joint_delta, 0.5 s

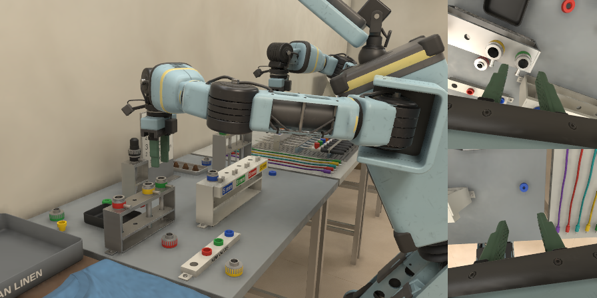R joints 135 64 -90 118 -75 100 -125, 423 -310 244, 0 0 -100, 0 -100 0, 44. L joints 123 30 -91 70 94 -94 39, 618 222 181, -1 0 -100, -1 -100 0, 42. Torso joints 405. Base. Camera 107 1190 501, 31 -91 -26, -94 -33 2

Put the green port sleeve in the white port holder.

L480503497511487519507500
